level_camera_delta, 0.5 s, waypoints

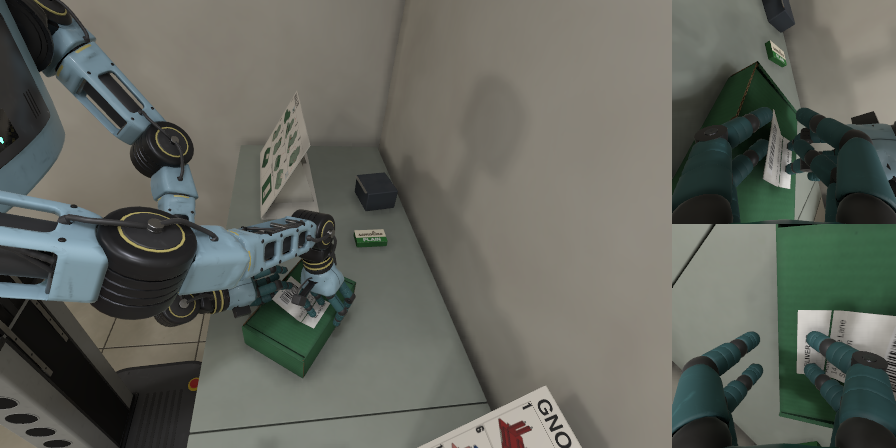R 33 629 434, 20 97 -11, -86 23 46, 43, tips 19 -30 131, 19 29 131, -19 29 131, -19 -30 131. L -76 601 483, 76 32 57, 48 -86 -17, 21, tips 18 19 131, 19 -19 131, -19 -22 131, -19 18 131. Base. Camera 1524, 5 66 75, 100 -8 0

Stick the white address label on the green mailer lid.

R500509499499501499511t500500500i500511502m500512501r500500500 L492499505500500500498t500500500i500501500m500503500r500500500 B500500500
